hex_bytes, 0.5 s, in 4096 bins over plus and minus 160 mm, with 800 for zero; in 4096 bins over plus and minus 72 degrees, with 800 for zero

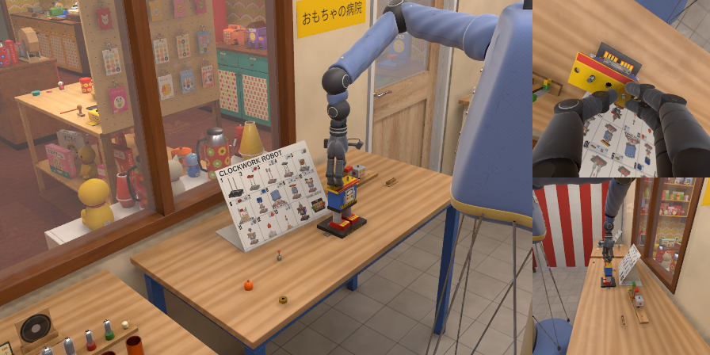R 215 804 1672, 0 100 0, -36 0 -93, 10, tips 0 -17 175, 15 15 177, -15 17 177. Base. Camera 1000, -2 42 91, 100 5 0

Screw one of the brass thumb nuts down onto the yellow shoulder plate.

8038007F580A80085FFFF8008008008008008008007F97F3800800800
